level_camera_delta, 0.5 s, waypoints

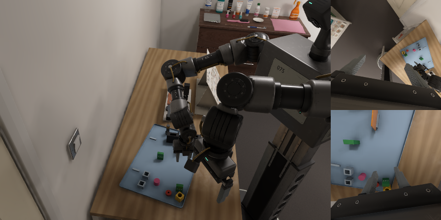R 137 1044 832, 0 100 1, 100 0 8, 46. L 144 613 419, 0 100 0, -46 0 89, 110. Base. Camera 1952, 3 66 75, 100 -5 0

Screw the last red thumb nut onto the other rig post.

R444540392499412500500 L501500499500500500500 B500500500
